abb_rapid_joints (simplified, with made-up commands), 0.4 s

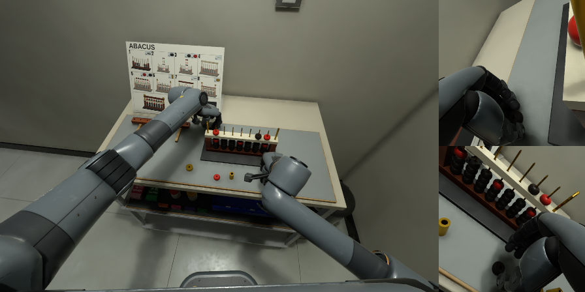R joints -2 40 -40 130 -5 -81 61, 443 -166 62, 1 -1 -100, 99 -15 1, 34, tips 17 21 123, 26 72 125, 6 72 125, -13 40 66. L joints 53 13 -38 50 61 -55 -32, 698 15 28, 0 1 -100, -52 85 0, 18, tips 17 -28 123, 25 -64 124, 6 -60 124, -13 -41 61. Torso joints 686. Camera 123 -2 634, 62 -2 -79, -3 -100 0
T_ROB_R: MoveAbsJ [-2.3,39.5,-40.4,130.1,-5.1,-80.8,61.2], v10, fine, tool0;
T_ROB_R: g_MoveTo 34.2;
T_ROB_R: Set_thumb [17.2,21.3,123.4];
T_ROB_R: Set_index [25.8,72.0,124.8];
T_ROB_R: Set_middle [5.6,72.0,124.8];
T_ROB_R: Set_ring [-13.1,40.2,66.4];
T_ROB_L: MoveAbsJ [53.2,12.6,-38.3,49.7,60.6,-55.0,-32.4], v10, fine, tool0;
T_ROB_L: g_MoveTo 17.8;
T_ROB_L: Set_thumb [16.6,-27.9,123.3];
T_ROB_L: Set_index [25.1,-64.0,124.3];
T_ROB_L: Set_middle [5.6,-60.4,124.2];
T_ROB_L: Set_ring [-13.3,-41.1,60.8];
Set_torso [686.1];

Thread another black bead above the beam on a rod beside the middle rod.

T_ROB_R: MoveAbsJ [-2.3,39.6,-40.3,130.4,-5.1,-81.0,61.2], v10, fine, tool0;
T_ROB_R: g_MoveTo 34.3;
T_ROB_R: Set_thumb [17.3,20.9,123.4];
T_ROB_R: Set_index [26.0,72.5,124.8];
T_ROB_R: Set_ring [-13.2,40.2,66.0];
T_ROB_L: MoveAbsJ [48.9,16.7,-38.5,65.0,52.7,-58.8,-16.5], v200, fine, tool0;
T_ROB_L: g_MoveTo 1.6;
T_ROB_L: Set_thumb [17.6,-31.6,123.1];
T_ROB_L: Set_index [25.0,-61.3,123.9];
T_ROB_L: Set_middle [5.6,-58.4,124.2];
T_ROB_L: Set_ring [-13.2,-40.7,61.1];
